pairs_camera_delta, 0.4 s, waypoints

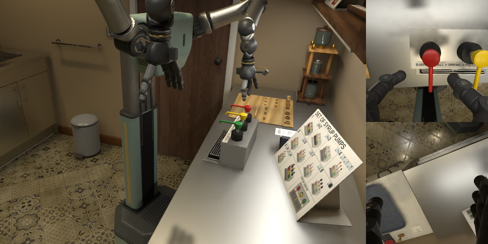R -68 -94 875, -3 89 45, 58 -35 74, 126, tips 0 -75 145, 23 74 147, 0 74 147, -23 74 147. L 309 -131 1431, 5 91 41, -45 39 -81, 60, tips 0 39 145, 23 -102 130, 0 -38 146, -23 -102 129. Base. Camera 1626, 3 -90 -44

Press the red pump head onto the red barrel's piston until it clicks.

R: position x=+0 y=-1 z=+0 rotation rx=-0.1 ry=+0.0 rz=+0.0 | L: position x=-49 y=-75 z=+29 rotation rx=+3.2 ry=-2.8 rz=+5.9 grip=+10 thumb thumb_x=+0 thumb_y=+6 thumb_z=+0 index index_x=+0 index_y=+0 index_z=+0 middle middle_x=+0 middle_y=-4 middle_z=+0 ring ring_x=+0 ring_y=+0 ring_z=+0
